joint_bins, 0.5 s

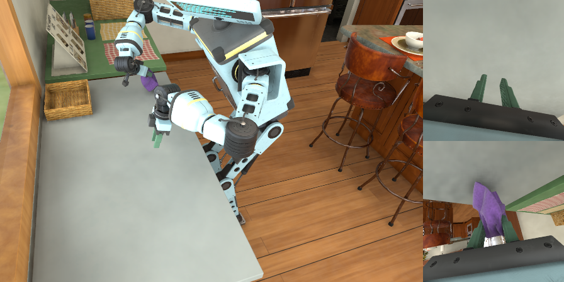R joints 129 33 -127 102 -70 109 15, 383 -310 906, -54 -57 -62, 73 -68 -1, 33. L joints 112 62 -85 127 76 -86 64, 453 266 940, 26 -1 -97, 3 100 0, 30. Torso joints 410. Base. Camera 596 1180 1741, -28 -70 -65, -94 33 5

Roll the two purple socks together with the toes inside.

137 159 114 157 115 119 130 77 130 128 124 128 128 130 128 69 129 128 128 128
